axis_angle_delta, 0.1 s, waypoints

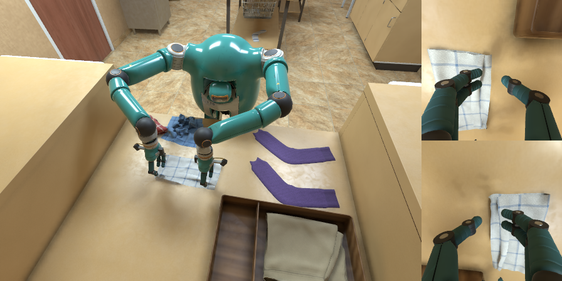R 565 -194 76, 13 1 -99, -99 0 -13, 33, tips 0 -26 146, 12 25 147, -12 25 147. L 575 26 75, 13 1 -99, 99 0 13, 33, tips 0 26 146, 12 -24 147, -12 -25 147. Base. Camera 1015 179 878, -62 -17 -77, -21 98 -5

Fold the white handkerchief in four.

right position: -3.5 2.1 -1.2; rotation: -0.12 -0.99 -0.10 0.4; gripper: 3.3; thumb: 0.0 0.0 0.0; index: 0.0 -0.1 0.0; middle: 0.0 -0.1 0.0
left position: -3.7 -2.3 -1.1; rotation: -0.30 -0.95 0.00 0.8; gripper: 3.3; thumb: 0.0 -0.1 0.0; index: 0.0 0.1 0.0; middle: 0.0 0.1 0.0
base: 0.0 0.0 0.0
